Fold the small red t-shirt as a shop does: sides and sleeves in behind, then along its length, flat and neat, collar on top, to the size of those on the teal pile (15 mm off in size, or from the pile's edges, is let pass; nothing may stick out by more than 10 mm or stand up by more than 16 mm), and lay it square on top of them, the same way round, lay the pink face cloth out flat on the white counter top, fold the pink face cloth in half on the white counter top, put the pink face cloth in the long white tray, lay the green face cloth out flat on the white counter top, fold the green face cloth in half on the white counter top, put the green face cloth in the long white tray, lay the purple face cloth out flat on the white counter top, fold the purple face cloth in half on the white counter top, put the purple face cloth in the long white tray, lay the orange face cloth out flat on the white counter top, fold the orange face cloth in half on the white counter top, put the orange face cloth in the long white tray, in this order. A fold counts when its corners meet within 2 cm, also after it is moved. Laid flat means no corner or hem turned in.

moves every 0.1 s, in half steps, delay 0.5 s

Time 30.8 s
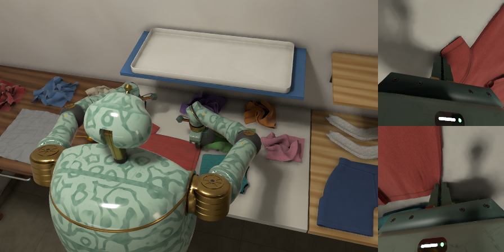C548 R498805490500600502525498597005e541731434 L438802527520598504498504400003e380729474

R497486489507500498500 L490466470522516504500
R498488487507500498500 L490466464522516504500
R496488484509500498500 L487468459522516504500
R497488482509500498500 L487470452524516505500
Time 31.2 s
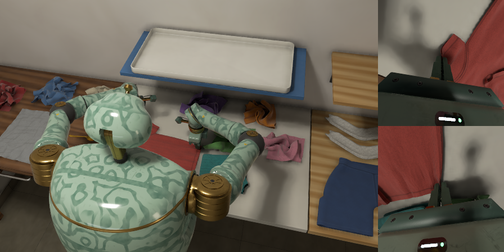C548 R497803488502600506524494597005e544730433 L438796523518597514489517402003e371726473

R495488482509500498500 L486472448524518505500
R495490482507500498500 L486476444523518507500
R494492479507500498500 L484480441521516506500
R494494479509500497500 L483486439513510504500
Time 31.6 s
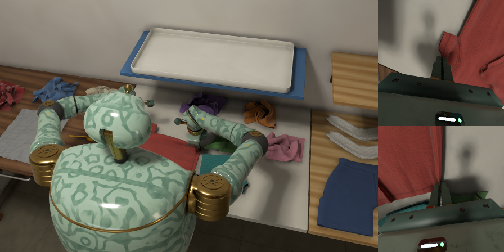C548 R497800486503599512524488596005e547729431 L435790516518595527477531408003e361723471

R494494479509500497500 L483492439
R496496480509500498500 L483498437
R496498480509500498500 L483502437
R496500480507500498500e507492498 L483508439
